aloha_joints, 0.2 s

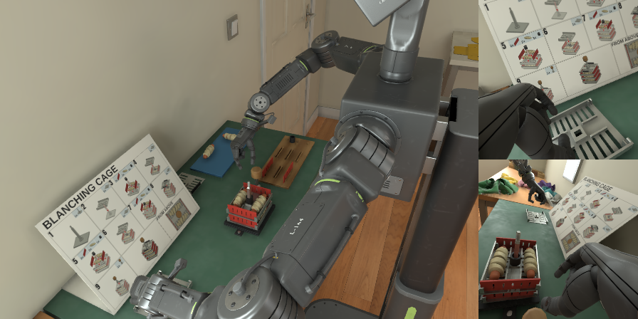R joints 83 49 -112 101 119 -28 -24, 452 -95 131, -29 23 -93, 54 84 4, 20, tips 13 17 105, 13 62 106, 5 37 62, -8 34 54, -19 34 48. L joints 34 78 -69 92 105 -14 1, 471 385 66, 3 -42 -91, -100 -4 -1, 19, tips 14 -18 91, 14 -61 92, 5 -37 62, -8 -34 55, -18 -33 50. Torso joints 850. Base. Camera 15 759 855, 38 -71 -59, -90 -44 -5
[0.586, 1.354, -1.206, 1.602, 1.841, -0.249, 0.023, 0.23, 0.014, -0.018, 0.091, 0.014, -0.061, 0.092, 0.005, -0.037, 0.062, -0.008, -0.034, 0.055, -0.018, -0.033, 0.050, 1.440, 0.851, -1.960, 1.766, 2.074, -0.497, -0.418, 0.25, 0.013, 0.017, 0.105, 0.013, 0.062, 0.106, 0.005, 0.037, 0.062, -0.008, 0.034, 0.054, -0.019, 0.034, 0.048, 0.850, 0.000, 0.000, 0.000]

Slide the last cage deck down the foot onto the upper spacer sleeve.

[0.511, 1.325, -1.114, 1.481, 2.080, -0.300, -0.233, 0.23, 0.014, -0.018, 0.091, 0.014, -0.061, 0.092, 0.005, -0.037, 0.062, -0.008, -0.034, 0.055, -0.018, -0.033, 0.049, 1.639, 1.050, -2.235, 1.940, 1.759, -0.208, 0.055, 0.24, 0.013, 0.018, 0.105, 0.013, 0.061, 0.106, 0.005, 0.037, 0.062, -0.008, 0.034, 0.055, -0.018, 0.033, 0.050, 0.848, 0.000, 0.000, 0.000]
